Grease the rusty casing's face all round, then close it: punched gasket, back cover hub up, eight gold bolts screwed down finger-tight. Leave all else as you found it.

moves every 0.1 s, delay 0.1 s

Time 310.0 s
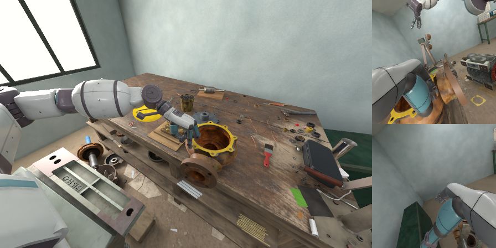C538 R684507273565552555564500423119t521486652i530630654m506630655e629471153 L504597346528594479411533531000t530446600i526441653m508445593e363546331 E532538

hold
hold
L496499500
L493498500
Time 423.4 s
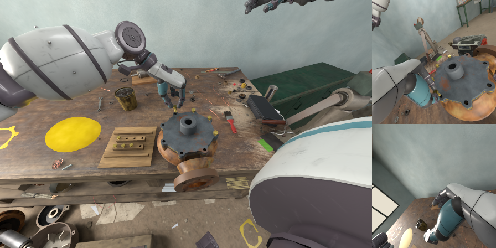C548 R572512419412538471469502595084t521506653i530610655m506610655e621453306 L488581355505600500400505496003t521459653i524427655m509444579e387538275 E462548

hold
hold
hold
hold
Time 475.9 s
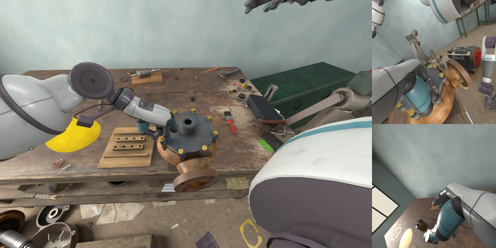C548 R572512419412538471469502595084t521506653i530610655m506610655e621454306 L481588315516599496401516496000t530446600i526440654m508445593e365549245 E462548

L479500497
L485500506i500499500
L497501512e503498506
L504500518e507498514
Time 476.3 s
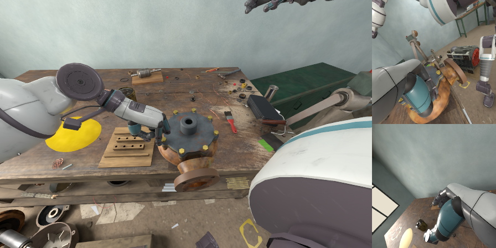C548 R572512419412538471469502595084t521506653i530610655m506610655e621453306 L476589316517598496402517496000t530446600i526442653m508445593e364550243 E462548

L502500521e508498515
L500501522i499498501e508500514
L502501518i499497501
L513501510i499496501
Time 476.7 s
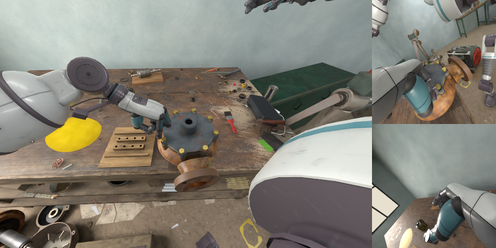C548 R572512419412538471469502595084t521506653i530610655m506610655e621453306 L476589323517598495401517496000t530446600i526442653m508445593e366550248 E462548

L521500503
L515500494
L502500488i500501500
L497500482i500502500e492498487
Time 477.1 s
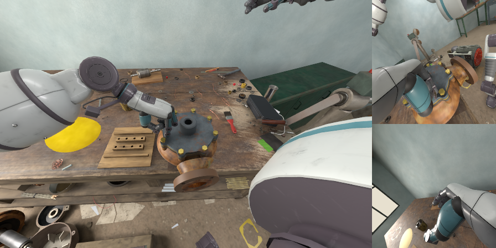C548 R572512419412538471469502595084t521506653i530610655m506610655e621454306 L481589322516599495401516496000t530445600i526439654m508445593e367550250 E462548

L498500479i500502500e491497486
L501501479i501504499e493497489
L500500482
L489499490i501506498
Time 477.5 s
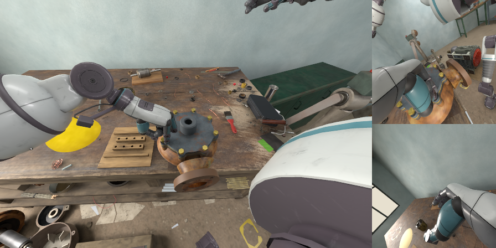C548 R572511419412538471469502595084t521506653i530610655m506610655e621453306 L481588315516599496401516496000t530445600i526438654m508445593e365548245 E462548

L479500497i500503499
L484500505i500501500
L497500512i500501500
L504500518i500501500
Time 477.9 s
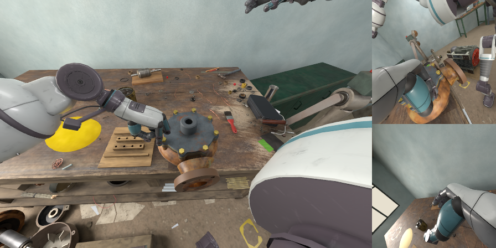C548 R572511419412538471469502595084t521506653i530610655m506610655e621453306 L476588316517598496401517496000t530446600i526441653m508445593e364549243 E462548

L503501522i500499500
L500501521i499495502e507498513
L501501517e506497511
L512501510i499495502e507498512
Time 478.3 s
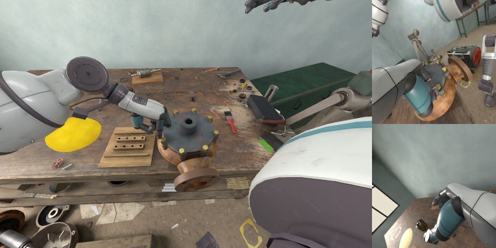C548 R572511419412538471469502595084t521506653i530610655m506610655e621453306 L476588323517598495401517496000t530446600i526441653m508445593e366549248 E462548

L521500503i500499500e508499513
L516500495e504497507
L503500489
L496500483i500501500
